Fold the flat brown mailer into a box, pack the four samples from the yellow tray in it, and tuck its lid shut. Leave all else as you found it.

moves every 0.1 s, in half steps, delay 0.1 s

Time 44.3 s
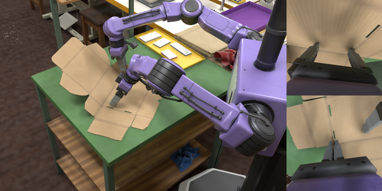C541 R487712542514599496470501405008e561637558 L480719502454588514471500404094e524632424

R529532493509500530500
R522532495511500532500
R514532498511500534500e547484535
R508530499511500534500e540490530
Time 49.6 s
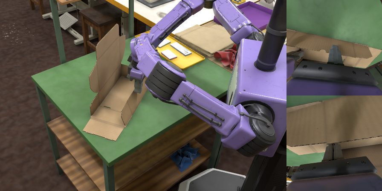C541 R493720539465593511469500405007e577629568 L501705497498600501469500405000e522631418

L443528521
L456538516
L470540512
L481540508
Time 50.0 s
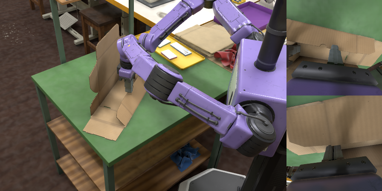C541 R493720539465593511469499405007e577629568 L493709499500600500469500405000e522636423

L487542507e493528505
L488546506e493528502
L492544504500500497500e493524502
hold
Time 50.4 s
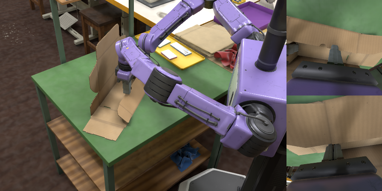C541 R493720539465593511469499405007e576629568 L491711500499600501469500405000e521639424

hold
hold
hold
hold
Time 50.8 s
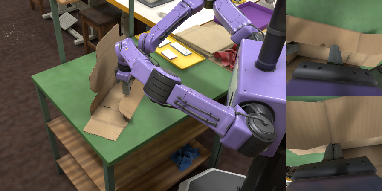C541 R493720539465593511469499405007e577629568 L491712500499600501469501405000e521640424

hold
hold
hold
hold
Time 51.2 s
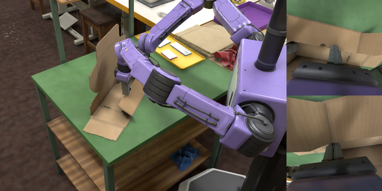C541 R493720539465593511469499405007e577629569 L490713500499600501469501405000e521640424

hold
hold
hold
hold
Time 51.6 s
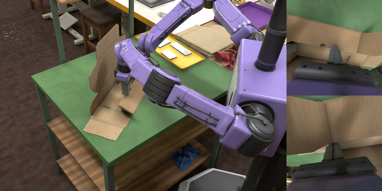C541 R493720539465593511469499405007e577629569 L490713500498600501469501405000e521640424

hold
hold
hold
hold
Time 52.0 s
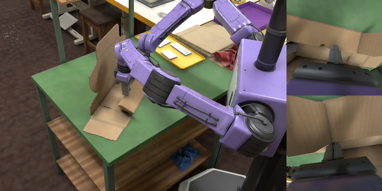C541 R493720539465593511469499405007e577629569 L490713500499600501469501405000e521640424

hold
hold
hold
hold
